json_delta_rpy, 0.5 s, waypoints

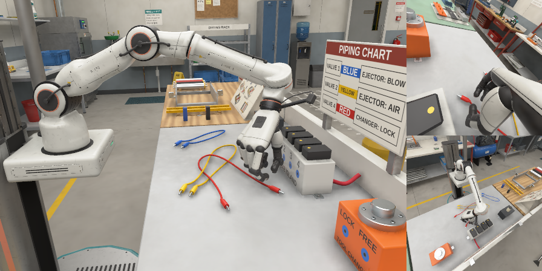R 718 -247 40, 19 -2 -98, -77 -63 -14, 10, tips 24 45 154, 25 90 157, 9 61 105, -14 57 94, -30 55 84. Base. Camera 462 -1025 460, 7 94 -34, 100 -9 -3

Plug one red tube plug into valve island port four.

{"arm": {"position": {"x": 3.8, "y": -14.9, "z": -22.8}, "rotation": {"roll": -1.4, "pitch": 1.1, "yaw": 0.7}, "thumb": {"thumb_x": -0.1, "thumb_y": -0.2, "thumb_z": 0.7}, "index": {"index_x": -0.7, "index_y": -0.3, "index_z": -0.1}, "middle": {"middle_x": -0.8, "middle_y": 0.3, "middle_z": -0.1}, "ring": {"ring_x": 0.0, "ring_y": 0.0, "ring_z": 0.2}, "little": {"little_x": 0.4, "little_y": 0.0, "little_z": -0.8}}}
